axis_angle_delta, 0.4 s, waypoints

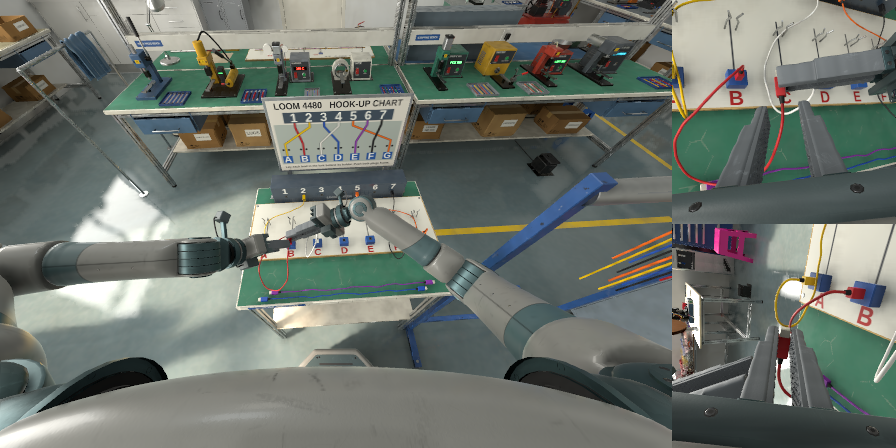R 526 147 967, -5 87 -50, 4 -50 -87, 13. L 471 170 996, 53 -40 -75, 6 -86 50, 32. Base. Head 0 54. Camera 128 1 1595, 58 0 -82, 0 -100 0

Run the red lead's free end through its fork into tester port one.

right position: -0.1 -0.2 -0.2; rotation: -0.58 0.82 0.01 0.1; gripper: 0.0
left position: 0.0 0.0 0.0
base: 0.0 0.0 0.0
head: -0.1 0.0
